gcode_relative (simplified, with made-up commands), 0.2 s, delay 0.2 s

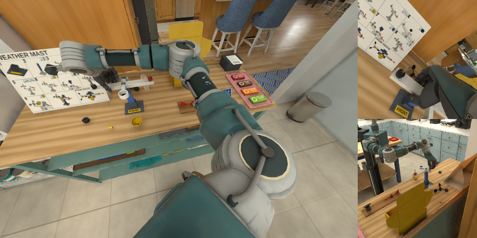R 660 -121 172, -2 -7 -100, 88 -48 2, 30, tips 15 24 125, 21 69 125, 4 69 126, -12 68 122, -28 65 110. Base. Head -44 56. Camera 106 -52 559, 40 -38 -83, -69 -73 0

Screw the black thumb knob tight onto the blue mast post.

G91 G1 X2.8 Y6.2 Z23.5 A0.0 B0.0 C0.2 S44.3
